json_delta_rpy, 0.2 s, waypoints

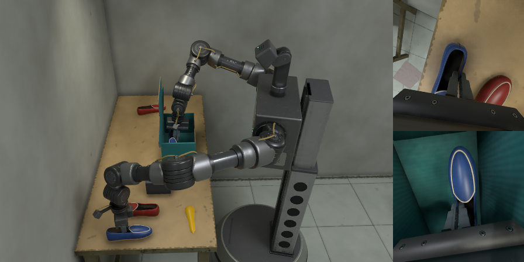R 522 -87 42, 12 3 -99, 95 29 12, 4. L 599 497 24, 0 0 -100, 40 -92 0, 6. Base. Camera 171 1274 1158, 14 -78 -61, -98 -18 1

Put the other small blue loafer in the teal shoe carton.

{"right": {"position": {"x": -1.0, "y": -0.1, "z": -10.9}, "grip": 0.20}, "left": {"position": {"x": -0.3, "y": 0.3, "z": 0.1}, "grip": 0.00}}
